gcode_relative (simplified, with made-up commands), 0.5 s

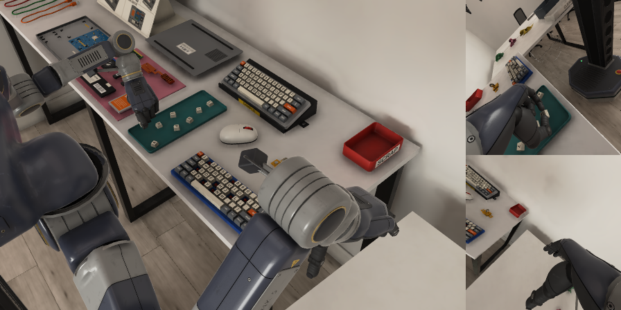R 334 -489 366, 0 0 -100, 100 0 0, 96, tips 15 -12 123, 21 106 124, 4 106 125, -13 107 122, -28 104 102. L 451 289 32, 0 0 -100, 26 97 0, 3, tips 18 -33 107, 18 -58 108, 7 -43 65, -9 -41 58, -21 -41 52. Base. Camera -2 -676 920, 44 55 -71, 74 -67 -5

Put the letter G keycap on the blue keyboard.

T1 G91 G1 X-0.3 Y-0.1 Z0.1
T2 G91 G1 X2.4 Y-112.9 Z27.0 A0.1 B-0.2 C36.7 S0.0
T2 M100 (middle) 0.0 -1.0 -1.4
T2 M100 (ring) -0.9 -0.6 -0.7
T2 M100 (little) -0.5 -0.5 -1.4
